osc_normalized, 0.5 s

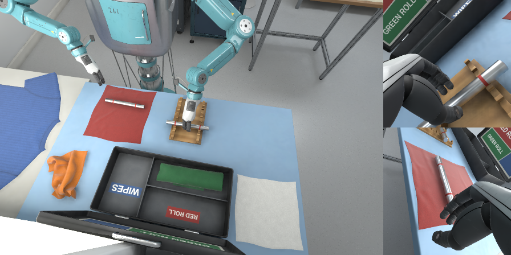R 293 -145 908, 2 2 -100, 71 71 3, 24, tips 15 27 125, 21 66 125, 4 66 125. L 466 331 905, 0 0 -100, -100 2 0, 33, tips 15 -23 124, 21 -71 125, 4 -71 126. Base. Camera 894 385 1683, -46 -4 -89, -14 99 3

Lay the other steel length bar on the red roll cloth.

[0.000, 0.000, 0.000, 0.000, 0.000, 0.000, 0.49, 0.000, 0.000, 0.000, 0.000, 0.000, 0.000, 0.000, 0.000, 0.000, 0.001, 0.007, -0.112, 0.000, 0.000, 0.000, 0.30, 0.000, 0.000, 0.000, 0.000, 0.000, 0.000, 0.000, 0.000, 0.000, 0.000, 0.000, 0.000]
